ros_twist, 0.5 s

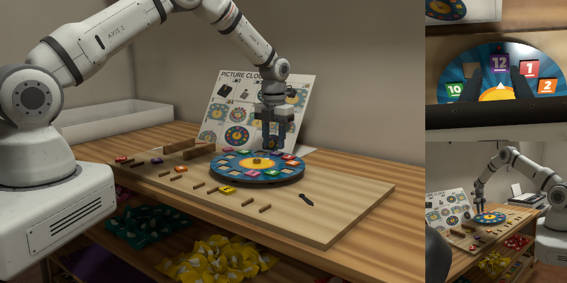R 640 -320 880, 1 0 -100, -29 -96 0, 42. Base. Camera -443 -612 1201, 88 40 -27, 41 -91 -3

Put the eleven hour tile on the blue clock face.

twist: {linear: {x: 0.088, y: 0.228, z: 0.024}, angular: {x: 0.00, y: 0.00, z: 1.30}}
gripper: {position: 0.042}
cmd_vel: {linear: {x: 0.000, y: 0.000}, angular: {z: 0.000}}
